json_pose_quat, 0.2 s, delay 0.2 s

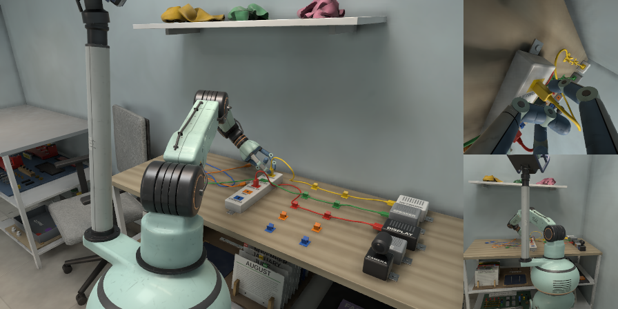R 569 108 55, 4 -79 -61, 0 -61 79, 32, tips 0 29 103, 19 10 147, -19 10 147. Base. Camera -485 -518 622, 73 57 -37, 60 -80 -3
{"arm": {"position": [0.569, 0.108, 0.055], "rotation": [0.441, 0.897, 0.006, 0.017], "gripper": 0.032, "thumb": [0.000, 0.029, 0.103], "index": [0.019, 0.010, 0.147], "middle": [-0.019, 0.010, 0.147]}, "base": [0.000, 0.000, 0.000]}

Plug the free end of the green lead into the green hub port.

{"arm": {"position": [0.545, 0.158, 0.098], "rotation": [0.343, 0.939, 0.034, 0.003], "gripper": 0.031, "index": [0.018, 0.010, 0.147]}}
